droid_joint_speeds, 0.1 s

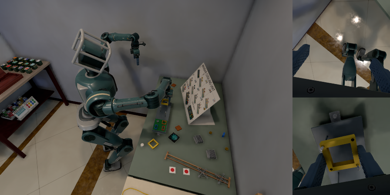R joints 101 19 -111 78 -77 76 -5, 529 -87 82, 1 -1 -100, 87 -50 1, 56. L joints 136 61 -113 110 -64 100 -133, 385 288 280, 0 0 -100, 0 -100 0, 110. Torso joints 298. Base. Camera 149 -933 1011, 18 70 -69, 96 -27 -2

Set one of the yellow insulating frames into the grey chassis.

[-0.14, -0.01, -0.06, -0.01, -0.10, -0.14, 0.02, 0.58, 0.00, 0.00, 0.00, 0.00, 0.00, 0.00, 0.00, 0.00, 0.000, 0.000, 0.000, 0.00]
